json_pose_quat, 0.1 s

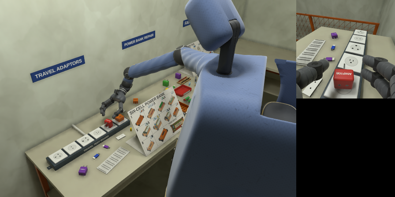R 798 -480 141, 7 90 -42, 100 -9 -1, 66, tips 0 -45 177, 15 43 178, -15 43 178. Base. Camera -13 666 1134, 35 -77 -54, -91 -40 -1
{"arm": {"position": [0.798, -0.480, 0.141], "rotation": [0.367, -0.623, -0.567, -0.394], "gripper": 0.066, "thumb": [0.000, -0.045, 0.177], "index": [0.015, 0.043, 0.178], "middle": [-0.015, 0.043, 0.178]}, "base": [0.000, 0.000, 0.000]}

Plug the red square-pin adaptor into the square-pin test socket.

{"arm": {"gripper": 0.063, "thumb": [0.000, -0.042, 0.177], "index": [0.015, 0.041, 0.178], "middle": [-0.015, 0.041, 0.178]}}
